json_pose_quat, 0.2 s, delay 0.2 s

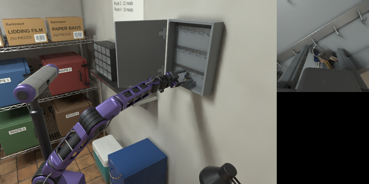R 611 530 1365, 71 70 -1, 56 -57 -60, 60. Camera 555 -507 1731, -20 88 -42, 98 21 -1
{"arm": {"position": [0.611, 0.530, 1.365], "rotation": [0.461, -0.708, -0.049, -0.533], "gripper": 0.060}}

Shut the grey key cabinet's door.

{"arm": {"position": [0.606, 0.523, 1.365], "gripper": 0.062}}
